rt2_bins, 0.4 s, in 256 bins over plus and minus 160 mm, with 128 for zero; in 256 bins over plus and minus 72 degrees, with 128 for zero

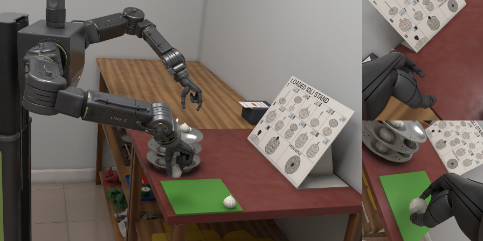R 494 -392 97, 1 -1 -100, 68 73 0, 18, tips 13 16 104, 13 58 105, 6 37 56, -8 33 51, -18 34 46. L 542 178 105, -2 -24 -97, -100 9 0, 27, tips 13 -12 104, 13 -66 105, 5 -36 63, -8 -34 56, -18 -33 50. Base. Camera 463 -1672 703, 2 94 -33, 100 1 9

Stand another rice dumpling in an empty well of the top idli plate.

0 106 194 160 128 128 157 244 128 128 128 128 128 128 128 128 128 128 129 127 128 128 128 128 128 128 128 128 128 170 128 128 128 128 128 128 128 128 128 128 128 128 128 128 128 128 128 128
